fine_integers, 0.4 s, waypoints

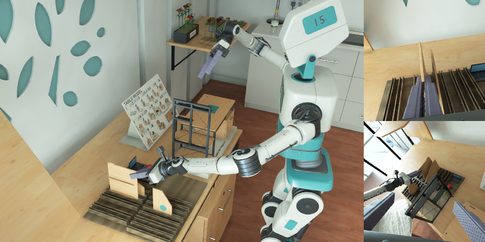R 505 -71 503, 38 65 -66, 35 -76 -55, 128. L 734 327 166, 85 -17 -50, -20 -98 0, 4. Base. Camera 280 1554 1248, 17 -83 -52, -98 -21 2
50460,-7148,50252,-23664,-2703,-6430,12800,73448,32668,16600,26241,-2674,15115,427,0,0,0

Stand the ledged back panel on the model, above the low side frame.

50437,-7143,50276,-23665,-2702,-6431,12800,73098,32963,21260,26107,-2461,15264,25,-15,2,0
